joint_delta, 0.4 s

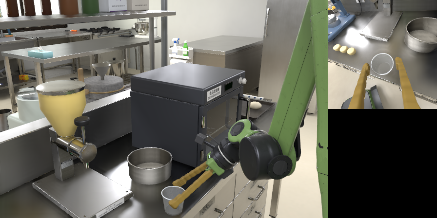R joints 87 19 164 44 76 -76, 239 -442 57, 68 -21 -71, -29 -96 0, 80. Torso joints 180. Camera 389 304 577, -14 -93 -33, -99 15 0

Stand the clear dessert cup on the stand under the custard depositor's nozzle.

R484525520497489512483
